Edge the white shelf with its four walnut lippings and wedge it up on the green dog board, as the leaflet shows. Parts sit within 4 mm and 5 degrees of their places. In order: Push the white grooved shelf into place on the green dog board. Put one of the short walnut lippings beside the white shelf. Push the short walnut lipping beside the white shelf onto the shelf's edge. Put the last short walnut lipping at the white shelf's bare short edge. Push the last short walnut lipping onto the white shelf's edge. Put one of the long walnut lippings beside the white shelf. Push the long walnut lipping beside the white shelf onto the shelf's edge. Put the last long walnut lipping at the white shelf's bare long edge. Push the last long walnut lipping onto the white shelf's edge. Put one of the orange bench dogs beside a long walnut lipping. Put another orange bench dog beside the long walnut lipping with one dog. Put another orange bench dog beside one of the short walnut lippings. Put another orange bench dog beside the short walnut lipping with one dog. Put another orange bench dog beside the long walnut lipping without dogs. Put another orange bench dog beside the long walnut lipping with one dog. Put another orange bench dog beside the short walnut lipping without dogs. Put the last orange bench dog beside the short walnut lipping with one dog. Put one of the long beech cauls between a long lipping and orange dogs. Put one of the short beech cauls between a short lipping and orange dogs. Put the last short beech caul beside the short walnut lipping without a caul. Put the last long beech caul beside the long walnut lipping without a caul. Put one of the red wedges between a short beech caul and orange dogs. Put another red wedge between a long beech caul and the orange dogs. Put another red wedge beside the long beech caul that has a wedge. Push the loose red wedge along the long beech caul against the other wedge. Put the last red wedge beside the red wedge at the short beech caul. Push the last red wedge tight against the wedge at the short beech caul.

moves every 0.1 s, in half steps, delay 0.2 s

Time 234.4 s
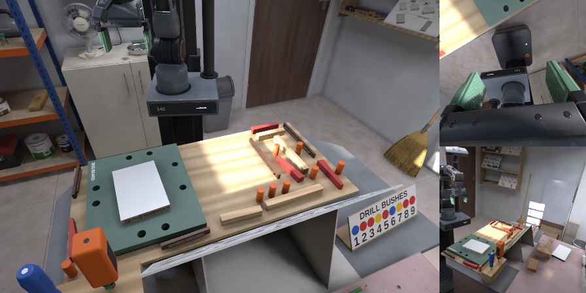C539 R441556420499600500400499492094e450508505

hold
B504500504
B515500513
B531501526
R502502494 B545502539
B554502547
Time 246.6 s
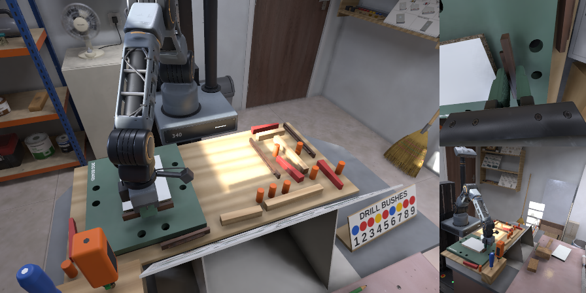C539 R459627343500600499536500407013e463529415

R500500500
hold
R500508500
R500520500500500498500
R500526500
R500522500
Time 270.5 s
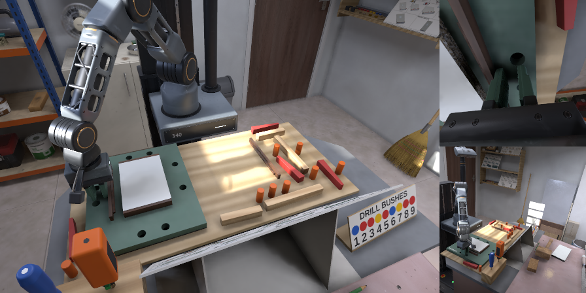C539 R422633361500600500406500465018e446526421

R523500508
R523500508
R521500507
R515500506
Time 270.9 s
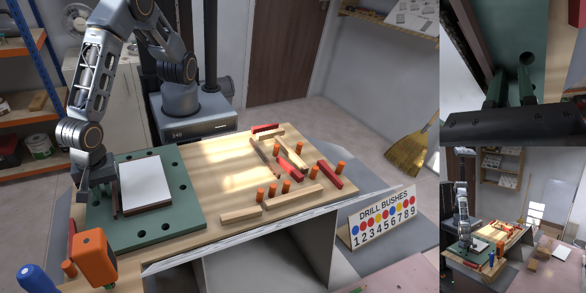C539 R426633362500600500406500465018e448525422

R509500504
R504498501
hold
hold
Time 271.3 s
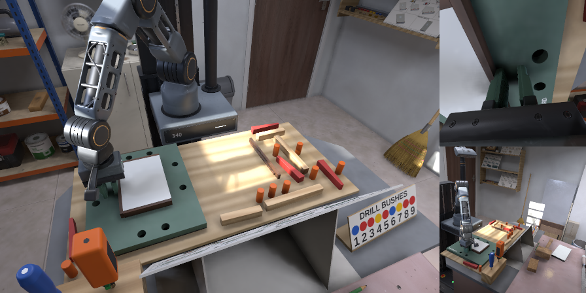C539 R428633363500600500406500465018e449524423

hold
R498500500
R496496499
R496482499
R500464500
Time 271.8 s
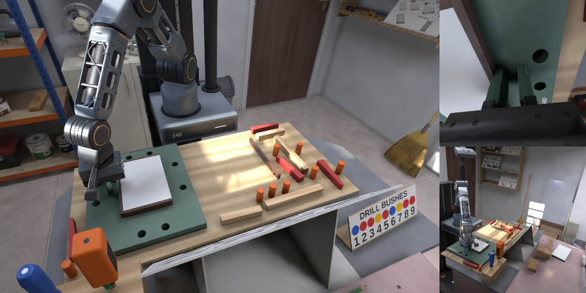C539 R428632363500600500406500465018e449524423

R515448506
R536442513
R568448526
R594462537502500500507
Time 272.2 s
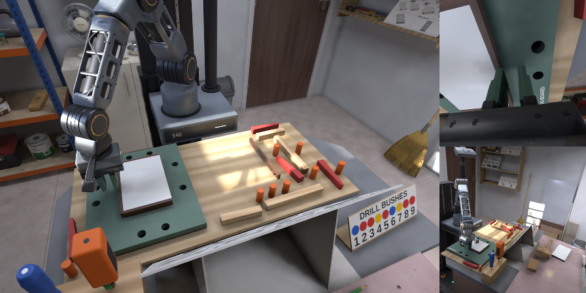C539 R430624364500600500406500465018e450521426

R611476543
R615486544
R615494544
R615498544
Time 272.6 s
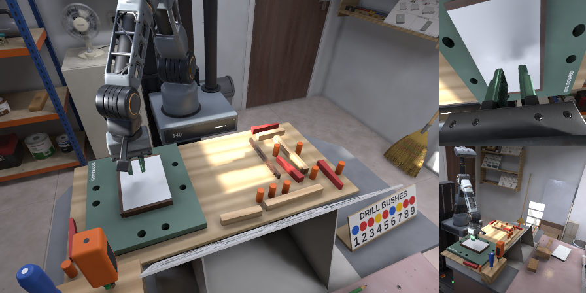C539 R453617372499600500406499465025e461513439

R617500544
R619500545
R619500545
R619500545500498498500
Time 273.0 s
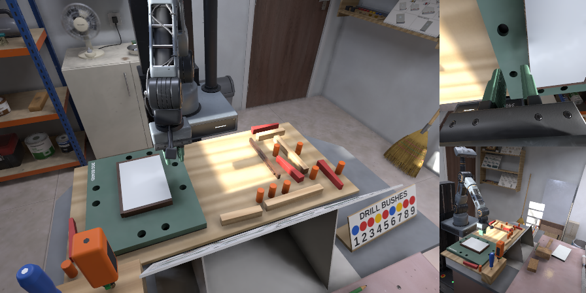C539 R477616381499600500406499465025e468511446

R619502545
R619502545
R619502545
R617504544
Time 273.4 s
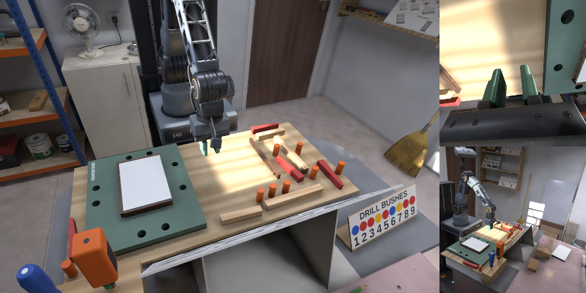C539 R502616390499600500407499464025e474510449

R617508544
R615514544
R604524539
R585532532
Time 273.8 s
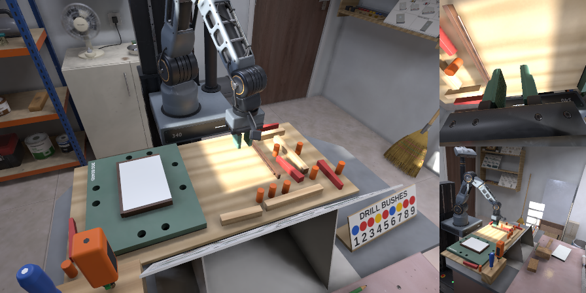C539 R526617399499600500407499464025e483512448

R555534520
R527532509
R510520502
hold
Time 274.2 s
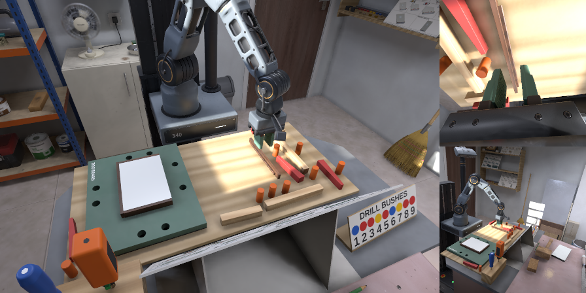C539 R538624404499600500407499464025e491516446

hold
hold
R500516498
R500534498
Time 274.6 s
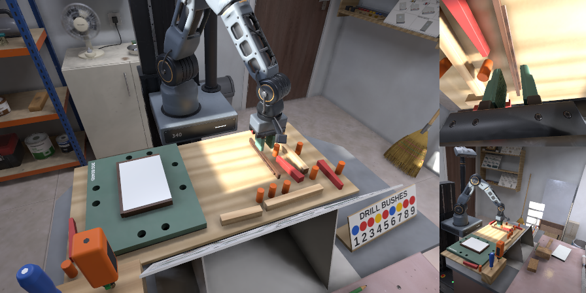C539 R539625404500600500407500464025e492516445

R500548500
R500550500
R500540500
R500524500500500500484
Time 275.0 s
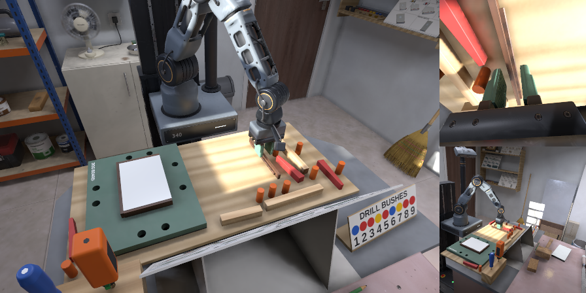C539 R539634404500600500407500464025e496519441

R500510500
R500504500
hold
R500502500
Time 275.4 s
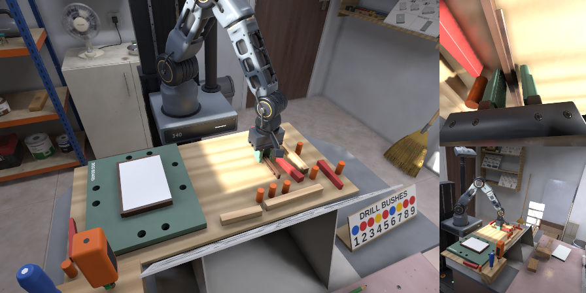C539 R539637404500600500407500464018e498521440

hold
hold
R500482500500500500496
R494460499500500500504
R477436492
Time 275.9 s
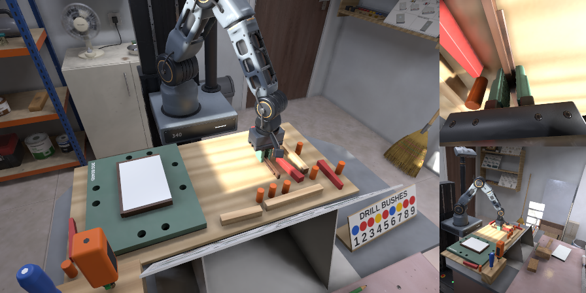C539 R539636404500600500407500464013e497520440

R455424482
R423434470
R395456459
R380480453
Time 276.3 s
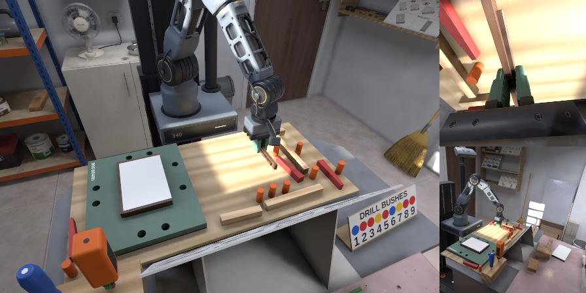C539 R530622401500600500407500464013e486514446

R374494451
R372500453
R372500453
R374502451
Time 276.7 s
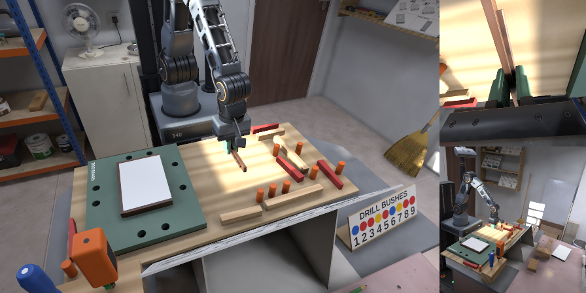C539 R507619392500600500407501464013e478511447

R376506452
R385516456
R402526464
R436532475
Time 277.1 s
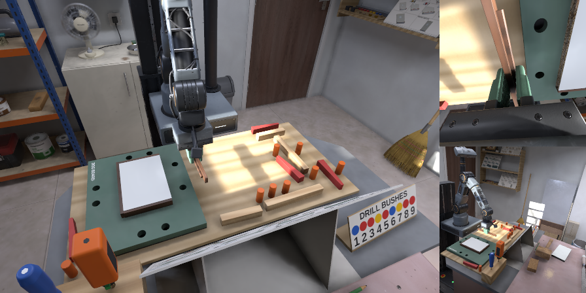C539 R481620382500600501407501464013e470511444

R466534487
R489524495
hold
R500500500
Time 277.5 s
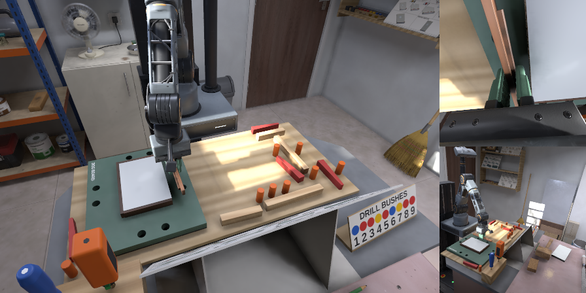C539 R470626378500600500407500464013e467514437

hold
R500502500
R500514500
R500524500
R500524500
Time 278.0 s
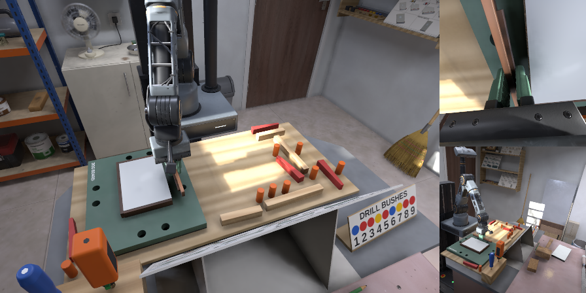C539 R470627378499600500407500464013e467514436

R500518500
R500510500
R500504500500500500514
R500502500500500500505
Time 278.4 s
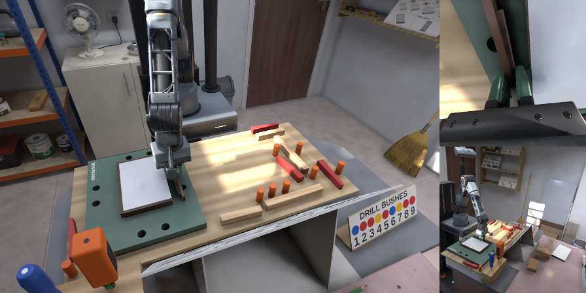C539 R470632378500600500407500464013e467516433

hold
hold
hold
hold
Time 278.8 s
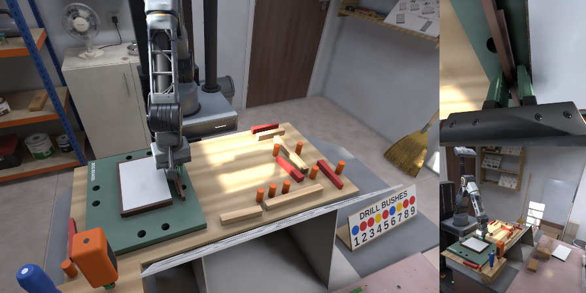C539 R470632378500600500407500464026e467516433

hold
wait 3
R500484500
R502472500
R509470504
